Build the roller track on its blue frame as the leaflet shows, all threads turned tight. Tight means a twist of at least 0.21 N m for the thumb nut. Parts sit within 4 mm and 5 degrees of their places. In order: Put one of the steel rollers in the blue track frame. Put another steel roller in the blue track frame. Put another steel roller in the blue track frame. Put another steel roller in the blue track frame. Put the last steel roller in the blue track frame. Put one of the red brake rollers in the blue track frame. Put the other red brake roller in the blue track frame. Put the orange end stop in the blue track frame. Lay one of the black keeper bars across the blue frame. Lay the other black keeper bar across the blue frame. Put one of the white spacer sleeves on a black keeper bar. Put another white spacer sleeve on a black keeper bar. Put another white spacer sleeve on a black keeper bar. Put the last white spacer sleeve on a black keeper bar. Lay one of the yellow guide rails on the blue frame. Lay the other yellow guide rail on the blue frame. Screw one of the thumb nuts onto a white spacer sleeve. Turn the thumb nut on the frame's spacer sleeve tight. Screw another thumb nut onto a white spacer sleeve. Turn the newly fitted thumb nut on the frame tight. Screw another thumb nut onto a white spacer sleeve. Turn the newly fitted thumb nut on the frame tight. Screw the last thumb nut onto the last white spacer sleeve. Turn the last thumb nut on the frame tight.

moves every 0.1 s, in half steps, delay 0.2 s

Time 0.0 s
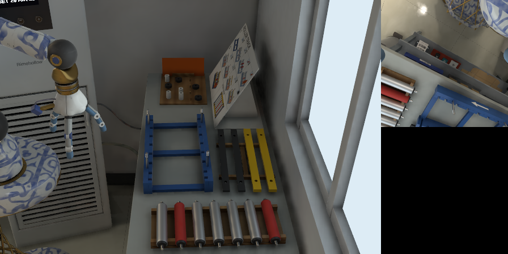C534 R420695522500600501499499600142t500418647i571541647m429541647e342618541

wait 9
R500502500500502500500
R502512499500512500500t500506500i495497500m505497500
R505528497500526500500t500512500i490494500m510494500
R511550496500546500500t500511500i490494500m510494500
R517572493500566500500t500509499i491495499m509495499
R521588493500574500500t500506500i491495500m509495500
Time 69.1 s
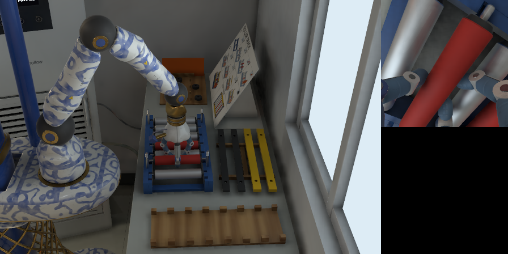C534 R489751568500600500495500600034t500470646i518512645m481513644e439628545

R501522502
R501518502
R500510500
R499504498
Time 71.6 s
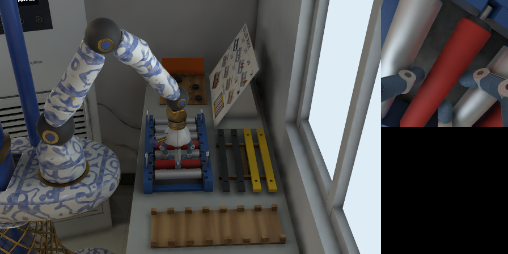C534 R489752568500600500495500600045t500465646i523515645m475515645e441628545

R541422555500516500500m497501501
R552428567500524500500i503501501
R559438575500528500500m498500501
R562444580501528502500
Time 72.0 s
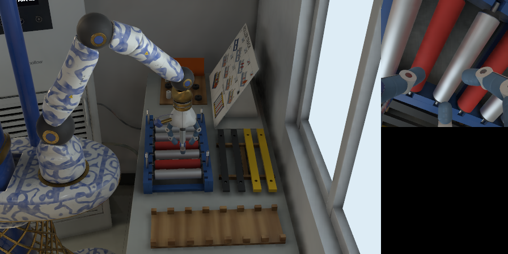C534 R499736580501600500508500600049t500467646i527517646m473516646e438627548

R564452583501526502500
R565460585500526500500i501500500
R567468589502526499500
R568472588502528499500
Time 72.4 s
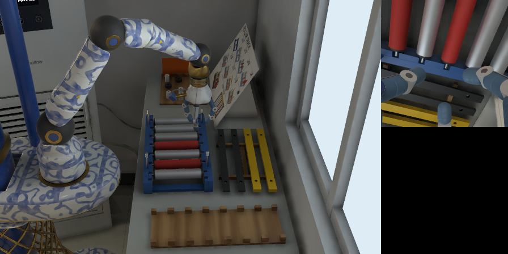C534 R512726597499600499527501596050t500467646i528517646m472516647e446633556

R566478584502528499500
R559484579502524499500
R546490561502518499500
R532494539501512497500
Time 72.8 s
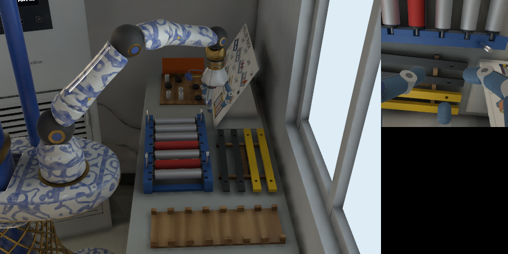C534 R524722613499600500543501590050t500467646i529517646m472516647e458645567

R515498519501508497500
R506500506
R503500501500500500500
hold
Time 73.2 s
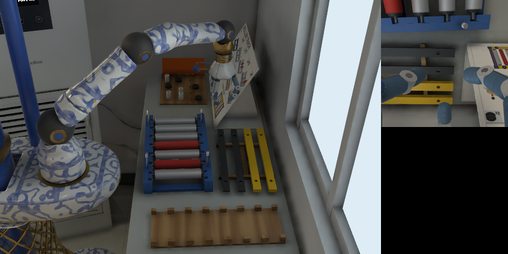C534 R528721618500600500548500588050t500467646i529517646m472516647e461651572

hold
hold
B501505506
B502515521
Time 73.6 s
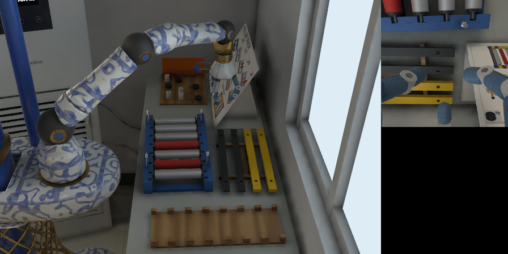C534 R528721618500600500548500588050t500467646i529517646m472516647e461652572

R499500503 B503528538
B503539552
B504544559
B504543559
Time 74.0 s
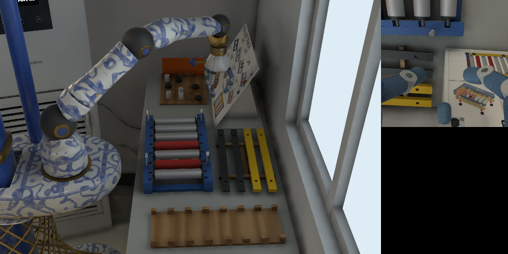C534 R519721647500600500537500593050t500467646i529517646m472516647e459651590

B504537551
B503527536
B502514519
B502509513
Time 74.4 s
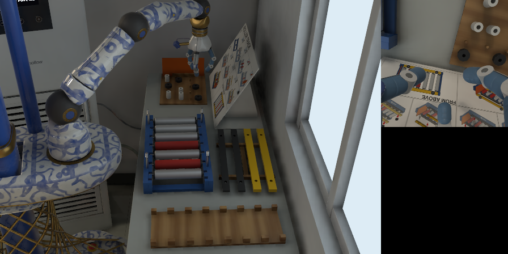C534 R506721677500600500525501597050t500467646i529517646m472516647e452651616

B506516523
B511529541
B514539555
B515544562
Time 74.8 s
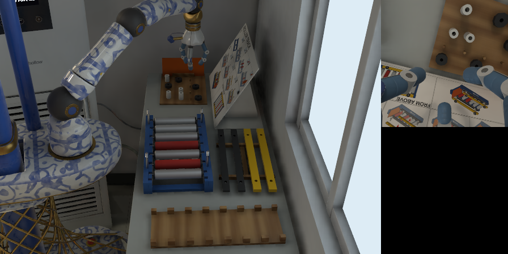C534 R497721697500600500516500599050t500467646i529517646m472516647e449651628

B515542560
B513536551
B509524535
B504511516
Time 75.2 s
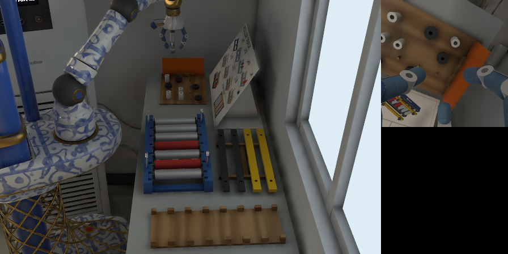C534 R475721731500600500500500600050t500467646i529517646m472516647e440651656

hold
hold
hold
hold
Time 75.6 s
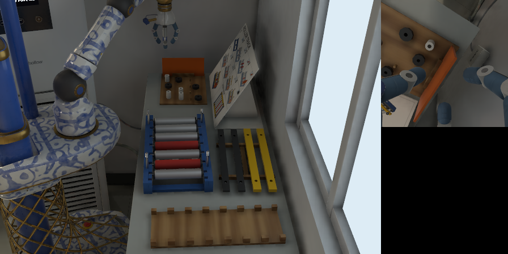C534 R474721733500600500499500600050t500467646i529517646m472516647e438651661

hold
R509510504501500497500t500502500i498499500m502499500
R522526510501500495500t500504500i496498500m504498500
R541546520500500488500t500504500m504498500
R559558526499500487500t500504500i496498500m504498500
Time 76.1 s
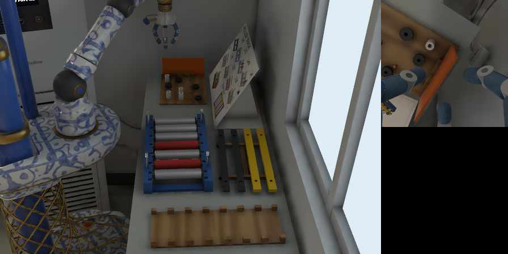C534 R475722734501600500499500600048t500468646i528516646m472516647e438653662

R569554520501500490500t500504500i496497500m504498500
R573544511t500504500m503498500
R552544502t500506498i492495497m508495497
R523552500t500501500i499499500m501499500
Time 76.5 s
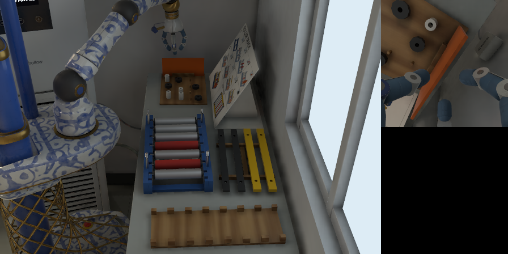C534 R487733738508600500499500600037t500473646i523513646m477513647e443666668

R505546497t500505498i493496497m507496497
R500532496t500511496i487493494m513492494
R501516497t500499501i502501501m497502501
Rm493504503
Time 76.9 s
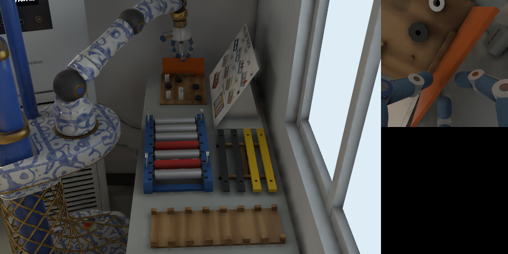C534 R492743738508600500499500600025t500478645i517510644m483510645e445670668

Ri509505504
hold
hold
hold
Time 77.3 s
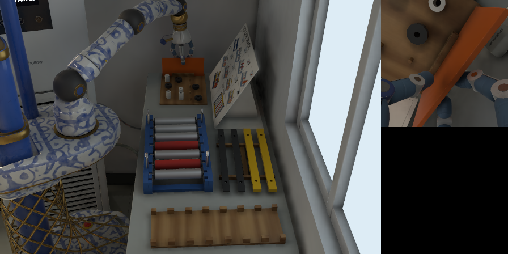C534 R492744738508600501499500600031t500476646i520511646m480512646e445670668

hold
hold
hold
hold
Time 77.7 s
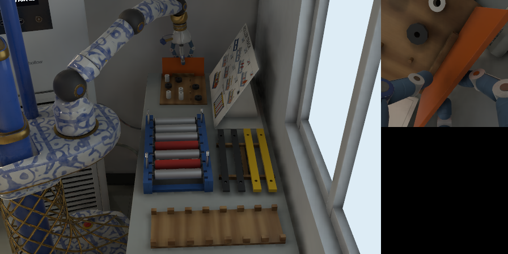C534 R492744738508600501499500600032t500476646i521512646m479512646e445670668

Rt500505500i496498500m504498500
hold
Rt500505500m504498500
Rt500505500i496498500m504498500
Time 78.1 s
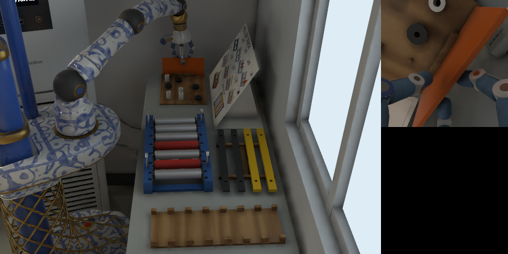C534 R492744738508600501499500600028t500478646i519511646m481511646e445670668

Rt500505500i496498500m504498500
Rt500505500i496498500m504498500
Rt500505500i496498500m504498500
Rt500505500i496498500m504497500
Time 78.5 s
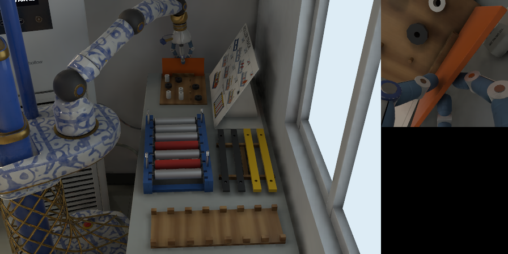C534 R492744738508600501499500600017t500485646i515509646m485509646e445670668

Ri496498500m504497500
Rt500501499i499499499m501499499
Rt500504498i496496497m505497497
Rt500508496i492494495m508494495
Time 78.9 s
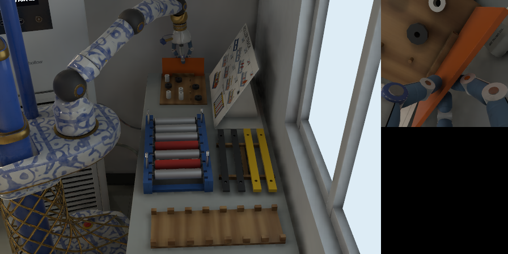C534 R492744738508600501499500600010t500488647i511507646m489507646e445670668

R500490500t500509495i491494495m509493494
R500472500t500509495m507494495
R498454485t500510495i495494497m505494496
R493442451i497494497m504494497
R490438418498498501500t500509496m504493497
